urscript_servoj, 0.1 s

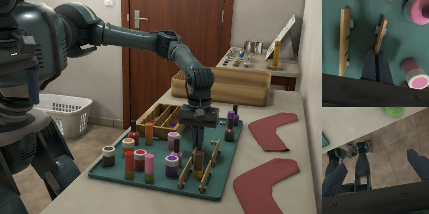R joints 117 76 -89 128 -67 107 -124, 310 -301 270, 0 0 -100, 0 -100 0, 110. L joints 79 34 -90 83 -99 83 -31, 523 174 36, 1 1 -100, -99 -17 -1, 4. Torso joints 382. Base. Camera 886 -786 520, -43 84 -33, 89 46 2
servoj([2.0462, 1.3253, -1.5493, 2.2313, -1.1705, 1.8724, -2.1722]) # right
rq_move(0) # right
servoj([1.3799, 0.5926, -1.5766, 1.4435, -1.7225, 1.4402, -0.5418]) # left
rq_move(246) # left
set_torso([0.382])
set_base([0.000, 0.000, 0.0000])

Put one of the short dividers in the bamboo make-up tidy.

servoj([2.0455, 1.3236, -1.5499, 2.2294, -1.1711, 1.8722, -2.1727]) # right
servoj([1.3753, 0.5916, -1.5785, 1.4396, -1.7254, 1.4349, -0.5434]) # left
rq_move(255) # left
set_base([0.000, 0.000, -0.0001])
